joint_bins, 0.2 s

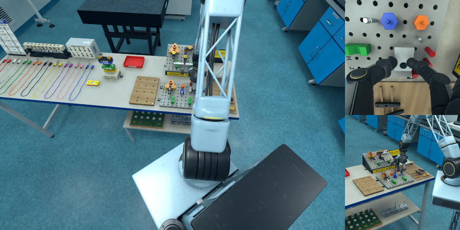R joints 38 39 -1 115 4 23 -2, 532 -369 67, 5 -1 -100, 77 -64 4, 18, tips 0 -23 176, 30 125 157, 0 19 179, -30 125 157. Torso joints 625. Camera -2 165 876, 44 -29 -85, -55 -83 0

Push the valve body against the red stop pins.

128 130 128 128 128 126 128 16 128 128 128 128 128 128 128 126 127 128 128 128 128
